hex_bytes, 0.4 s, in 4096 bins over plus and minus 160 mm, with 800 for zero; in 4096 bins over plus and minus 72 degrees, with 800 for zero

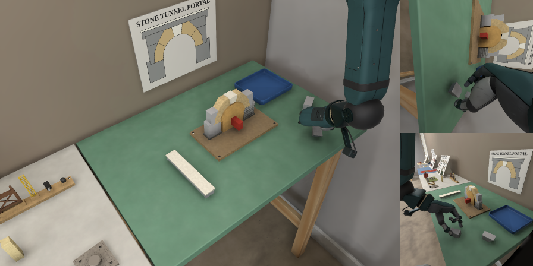R 303 617 667, 42 74 53, -86 12 50, 24, tips 15 20 124, 15 74 125, 6 43 74. Base. Camera 655, -4 69 73, 100 5 0

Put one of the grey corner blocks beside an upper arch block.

86E818877800800800DBF80282C8008017E1801800800800800800800
